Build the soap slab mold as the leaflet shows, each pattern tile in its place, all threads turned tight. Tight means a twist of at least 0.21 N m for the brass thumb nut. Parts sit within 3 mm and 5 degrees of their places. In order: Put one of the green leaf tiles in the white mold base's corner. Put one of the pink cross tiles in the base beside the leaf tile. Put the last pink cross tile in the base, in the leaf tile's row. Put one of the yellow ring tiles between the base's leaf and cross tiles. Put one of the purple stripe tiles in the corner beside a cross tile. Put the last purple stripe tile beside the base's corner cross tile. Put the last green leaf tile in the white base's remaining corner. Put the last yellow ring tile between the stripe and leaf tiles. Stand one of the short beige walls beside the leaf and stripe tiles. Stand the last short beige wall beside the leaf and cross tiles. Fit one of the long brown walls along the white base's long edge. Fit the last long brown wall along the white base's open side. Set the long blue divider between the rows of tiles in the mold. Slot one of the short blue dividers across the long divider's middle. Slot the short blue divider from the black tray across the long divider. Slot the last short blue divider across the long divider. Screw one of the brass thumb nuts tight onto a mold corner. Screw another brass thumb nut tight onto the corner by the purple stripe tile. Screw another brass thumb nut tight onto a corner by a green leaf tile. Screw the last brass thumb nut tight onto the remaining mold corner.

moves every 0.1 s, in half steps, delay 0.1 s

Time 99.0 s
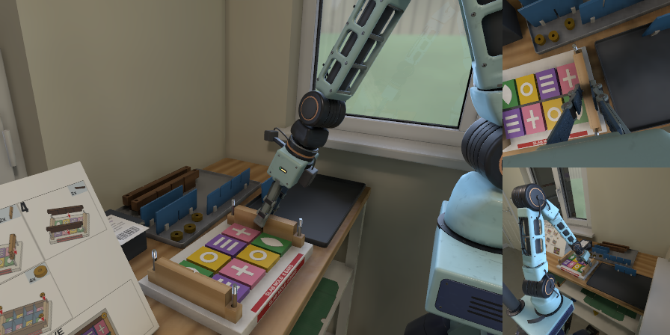C520 R510594430466592522552499585020e572454391

hold
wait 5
R500500500500500500510
R500500500500500500508
hold
hold
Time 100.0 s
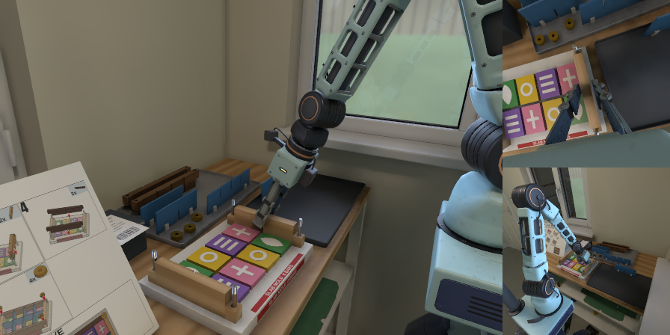C520 R510594430466592522552499585028e572454391

hold
hold
R500480500
R497458503499502499500
R484444512497508497500
R470440524496516496500e508498461
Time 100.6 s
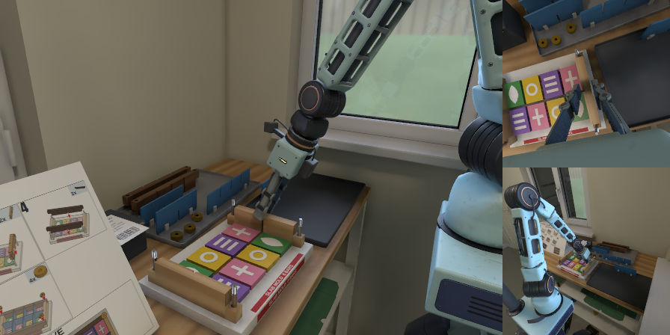C520 R509588431467592521553500585028e574453386

R451454542491532495500
R428478565487550494503
R412500574484558494500
R405506579481562497500
R405504579482562500500
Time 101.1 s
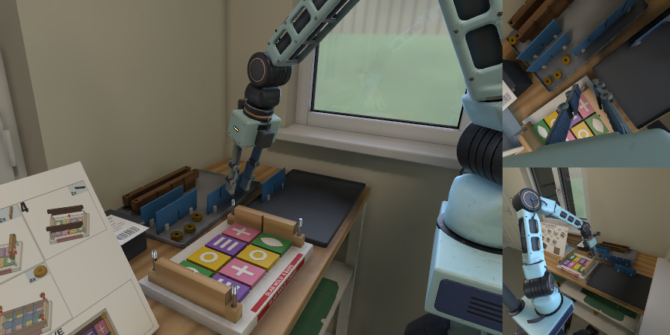C520 R492580446481596521582504556031e559460380

R406502577483560504500
R405502576483560507500
R405502579484560509500
R405502579484560512500
R408500576485558514500
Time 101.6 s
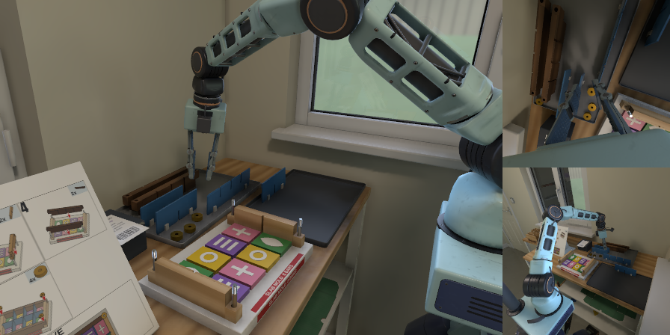C520 R466581467488598513599512501031e531484392

R413502573488554513500
R423512565489548515500
R438520551492540515500
R463530532496522510500
R482534514
